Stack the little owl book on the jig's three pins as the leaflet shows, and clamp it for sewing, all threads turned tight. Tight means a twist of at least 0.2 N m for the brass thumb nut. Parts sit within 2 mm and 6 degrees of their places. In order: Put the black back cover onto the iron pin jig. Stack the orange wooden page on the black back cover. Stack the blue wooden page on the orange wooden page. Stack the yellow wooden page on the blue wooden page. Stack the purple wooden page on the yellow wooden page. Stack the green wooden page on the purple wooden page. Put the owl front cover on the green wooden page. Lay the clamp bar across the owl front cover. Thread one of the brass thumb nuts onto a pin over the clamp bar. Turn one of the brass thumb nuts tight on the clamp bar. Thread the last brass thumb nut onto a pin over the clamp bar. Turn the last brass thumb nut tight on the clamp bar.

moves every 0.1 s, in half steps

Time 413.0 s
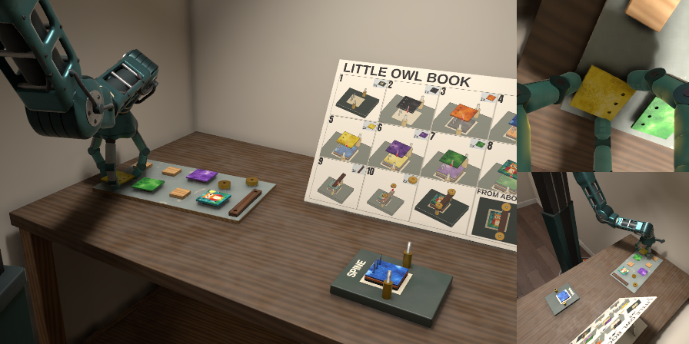C523 R429614510500600500589500454054t500467651i531518652m468518652e432555438

R511452499500498500500
R543442500500496500500
R578448496500494500500
R602458493500494500500
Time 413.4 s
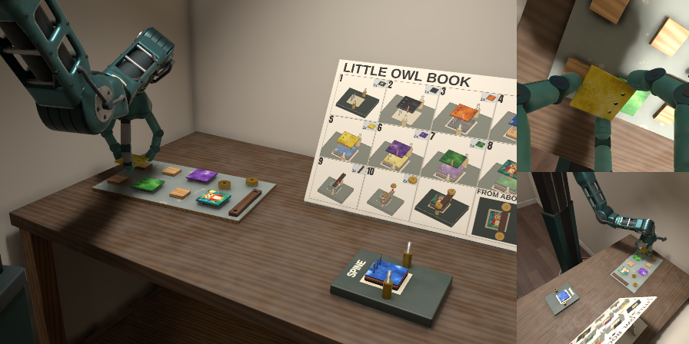C523 R439602510500600501590500457054t500467651i531518652m468518652e436553439

R610468487498492499500
R611478483498490499500t500501500
R612484478498490499500
R612492475498488499500
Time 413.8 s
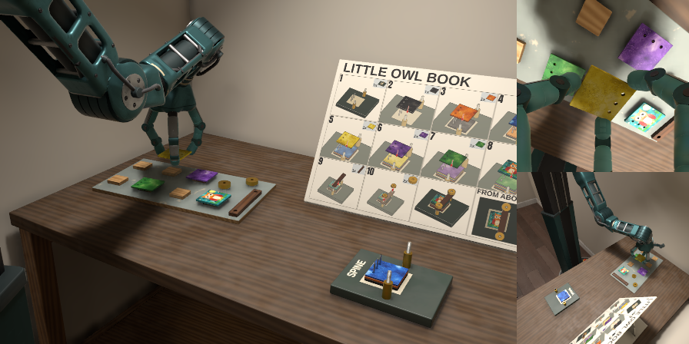C523 R463598507500600500593500463054t500467651i531518652m468518652e447549441

R612496473498486499500
R612498473498486499500
R612498473501486498500
R610498471503484497500
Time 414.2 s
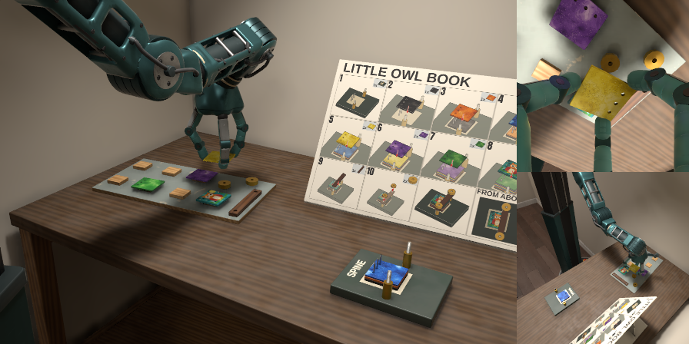C523 R486598501501600501596499473054t500467651i531518652m468518652e461541443

R610496469502482494500i494497499
R607494466505482488500
R607492463507484482500
R603492455509486481500i493497498
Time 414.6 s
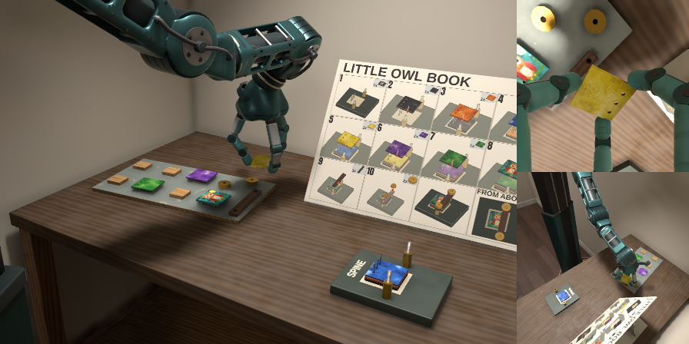C523 R509597494509599506599492485054t500467651i532518652m468518652e473532443

R600492449506486481500i493497498
R597494441503482481500i493497498
R592494437500478484500i494497498
R585494433498474485500i494497498
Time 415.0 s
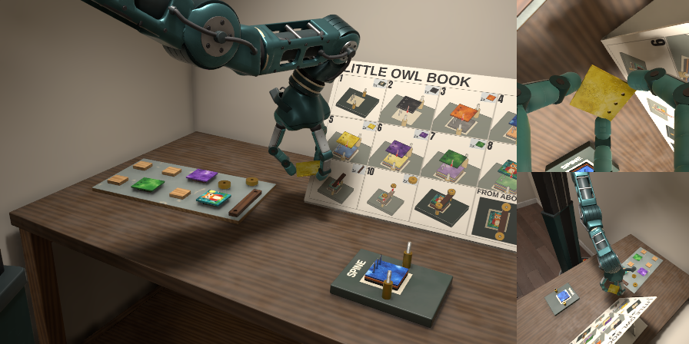C523 R529595482519598510598481499054t500467651i532518652m468518652e482528437

R576492434498468485500
R561494442496464486500
R549494453495462488500
R535496466494462489500
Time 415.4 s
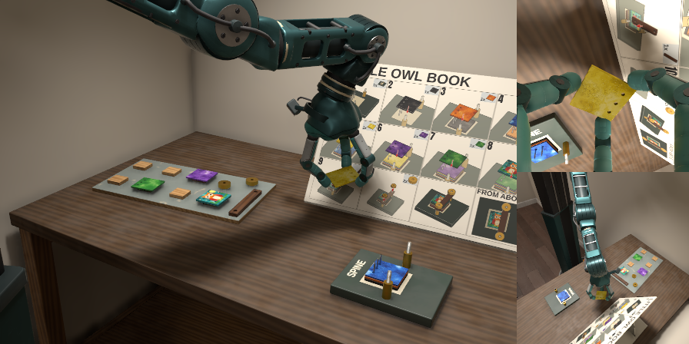C523 R542594471525596514593472524054t500467651i532518652m468518652e488523433

R527496473494462492500i493497499
R521498476492462493500i493497499
R517498478492462493500i493497499
R513500476492462493500i493497498
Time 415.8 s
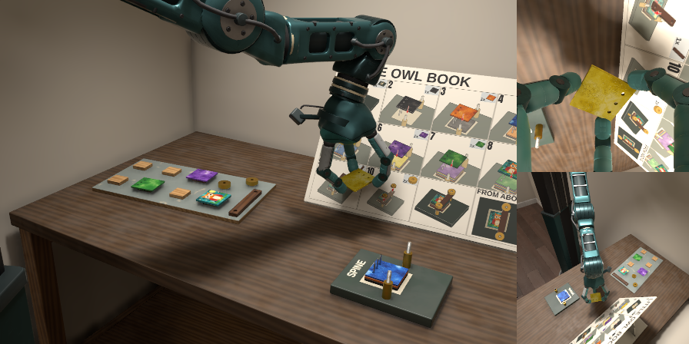C523 R546594466526595517581470550054t500467651i532518652m468518652e490521432

R511502472490462496500i493497498
R509502468490462499500i493497498
R508502467489464501500i494497498m507497498
R503506463487464502500i494497498
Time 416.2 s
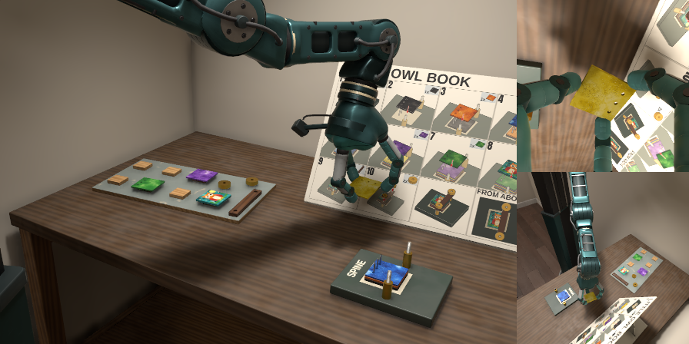C523 R548594459521596516564474572054t500467651i532518652m468518652e490522431

R503504463489464504500i493497498
R499506462488464505500i493497498
R497506460486462507500i493497499
R495508461488464508500i493497499
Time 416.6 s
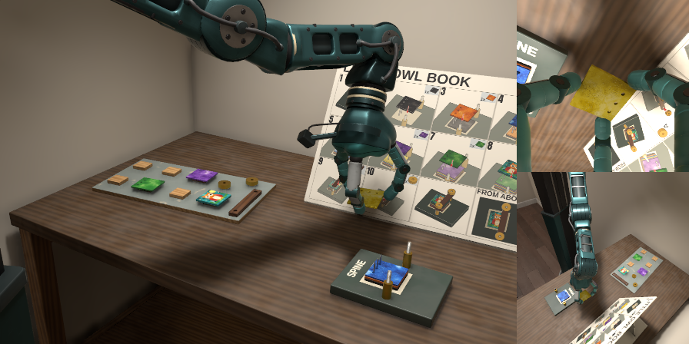C523 R547596451513598512543483589054t500467651i532518652m468518652e490523429

R493506462488464508500i493497499
R492506464488464508500i493497498m506497499
R492506467489462506500i493497498
R495506469492462506500i493497498
